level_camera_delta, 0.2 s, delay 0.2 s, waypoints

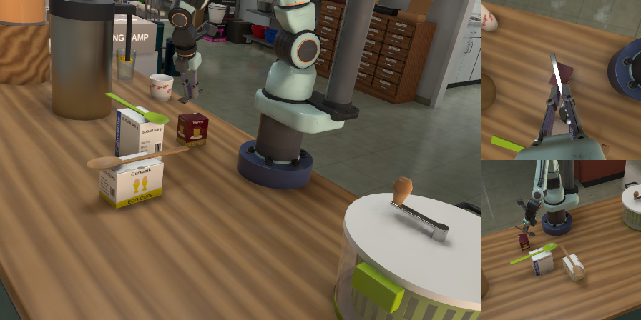R -68 321 1050, 14 90 42, 95 0 -31, 5. Camera 464, 6 41 91, 99 -14 0

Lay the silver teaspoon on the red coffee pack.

R508550530500513500495
